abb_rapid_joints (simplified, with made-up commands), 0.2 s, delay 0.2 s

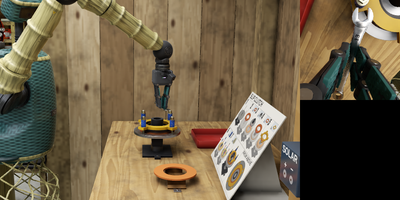R joints 147 9 32 101 -29 -58 107, 709 -29 177, -1 0 -100, -92 -40 1, 13. Torso joints 498. Base. Camera 881 -1688 512, -13 97 -19, 99 14 1
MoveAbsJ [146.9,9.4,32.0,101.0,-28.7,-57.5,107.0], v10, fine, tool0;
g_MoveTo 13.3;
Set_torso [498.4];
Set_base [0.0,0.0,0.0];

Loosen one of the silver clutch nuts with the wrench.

MoveAbsJ [146.4,9.9,31.1,100.4,-29.1,-57.5,105.9], v40, fine, tool0;
g_MoveTo 0.2;
Set_base [0.1,0.0,0.0];
